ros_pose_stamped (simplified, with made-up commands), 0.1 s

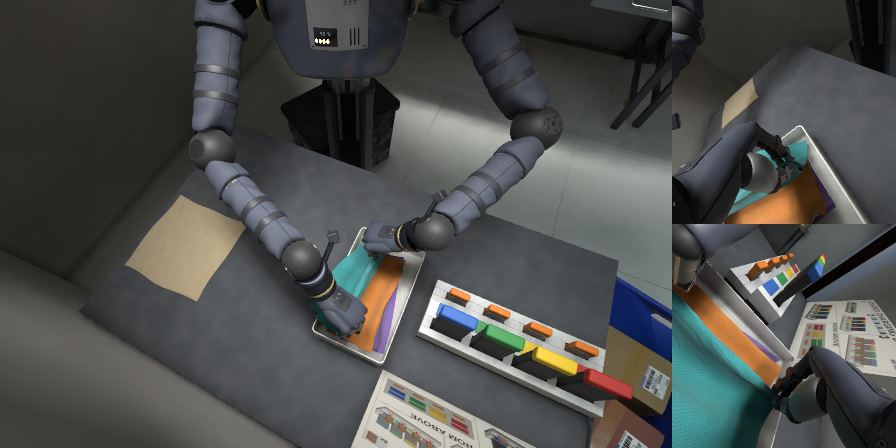R 636 31 74, 24 -10 -97, 39 92 0, 0, tips 14 32 125, 23 46 124, 5 47 125, -11 43 56, -22 42 51. L 443 109 76, 0 0 -100, 40 92 0, 0, tips 14 -43 123, 23 -56 125, 6 -56 124, -10 -43 56, -22 -42 51. Base. Camera 820 71 891, -47 -9 -88, -7 100 -6
right_pose: {position: {x: 0.6365, y: 0.0311, z: 0.0741}, orientation: {x: 0.198, y: 0.972, z: -0.028, w: 0.127}}
right_gripper: {position: 0.0000}
right_thumb: {thumb_x: 0.0139, thumb_y: 0.0323, thumb_z: 0.1247}
right_index: {index_x: 0.0230, index_y: 0.0460, index_z: 0.1242}
right_middle: {middle_x: 0.0050, middle_y: 0.0467, middle_z: 0.1251}
right_ring: {ring_x: -0.0105, ring_y: 0.0427, ring_z: 0.0558}
right_little: {little_x: -0.0219, little_y: 0.0419, little_z: 0.0511}
left_pose: {position: {x: 0.4430, y: 0.1087, z: 0.0759}, orientation: {x: 0.204, y: 0.979, z: -0.002, w: 0.002}}
left_gripper: {position: 0.0000}
left_thumb: {thumb_x: 0.0139, thumb_y: -0.0433, thumb_z: 0.1227}
left_index: {index_x: 0.0234, index_y: -0.0557, index_z: 0.1253}
left_middle: {middle_x: 0.0057, middle_y: -0.0565, middle_z: 0.1245}
left_ring: {ring_x: -0.0101, ring_y: -0.0427, ring_z: 0.0556}
left_little: {little_x: -0.0220, little_y: -0.0419, little_z: 0.0511}
base: {forward: 0.0000, left: 0.0000, turn_left: 0.000}

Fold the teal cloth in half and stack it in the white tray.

right_pose: {position: {x: 0.6434, y: 0.0452, z: 0.0608}, orientation: {x: 0.197, y: 0.971, z: -0.027, w: 0.130}}
right_thumb: {thumb_x: 0.0171, thumb_y: 0.0528, thumb_z: 0.1181}
right_index: {index_x: 0.0206, index_y: 0.0388, index_z: 0.1211}
right_middle: {middle_x: 0.0048, middle_y: 0.0399, middle_z: 0.1211}
right_ring: {ring_x: -0.0107, ring_y: 0.0428, ring_z: 0.0556}
right_little: {little_x: -0.0212, little_y: 0.0411, little_z: 0.0518}
left_pose: {position: {x: 0.4486, y: 0.1228, z: 0.0617}, orientation: {x: 0.204, y: 0.979, z: -0.001, w: 0.002}}
left_thumb: {thumb_x: 0.0170, thumb_y: -0.0550, thumb_z: 0.1184}
left_index: {index_x: 0.0216, index_y: -0.0467, index_z: 0.1217}
left_middle: {middle_x: 0.0055, middle_y: -0.0503, middle_z: 0.1214}
left_ring: {ring_x: -0.0102, ring_y: -0.0430, ring_z: 0.0552}
left_little: {little_x: -0.0214, little_y: -0.0412, little_z: 0.0514}
